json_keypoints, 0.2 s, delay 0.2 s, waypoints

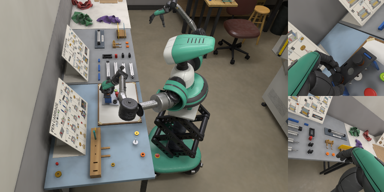R 404 -459 328, 0 1 -100, 100 0 0, 96, tips 15 -12 123, 21 106 124, 4 106 125, -13 107 122, -28 104 102. L 509 186 97, 0 -2 -100, -97 -25 1, 30, tips 15 -24 124, 24 -69 125, 6 -70 126, -10 -40 66, -21 -39 60. Base. Camera -90 1158 1286, 22 -64 -73, -92 -38 6
{"right": {"points": [404.2, -459.6, 448.4, 345.6, -458.9, 328.7, 461.6, -458.9, 328.2], "thumb": [15.0, -12.0, 123.1], "index": [21.1, 105.7, 124.2], "middle": [3.9, 106.3, 125.3], "ring": [-12.5, 106.7, 121.6], "little": [-28.1, 104.4, 102.2]}, "left": {"points": [508.8, 188.1, 217.4, 484.7, 179.7, 97.5, 532.7, 192.3, 97.2], "thumb": [15.0, -24.5, 124.2], "index": [24.1, -68.6, 125.0], "middle": [6.5, -69.6, 125.6], "ring": [-9.9, -40.1, 66.2], "little": [-21.3, -38.7, 59.9]}, "base": [0.0, 0.0, 0.000]}

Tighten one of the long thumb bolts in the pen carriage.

{"right": {"points": [404.6, -459.0, 449.6, 346.4, -458.9, 329.7, 462.4, -458.9, 329.5]}, "left": {"points": [509.2, 186.5, 217.7, 498.6, 166.9, 97.8, 520.2, 204.4, 97.5], "thumb": [15.0, -29.5, 124.3], "index": [24.1, -64.6, 125.0], "middle": [6.5, -63.6, 124.6], "ring": [-9.9, -40.2, 65.5], "little": [-21.1, -38.6, 60.1]}, "base": [-0.1, -0.1, -0.001]}
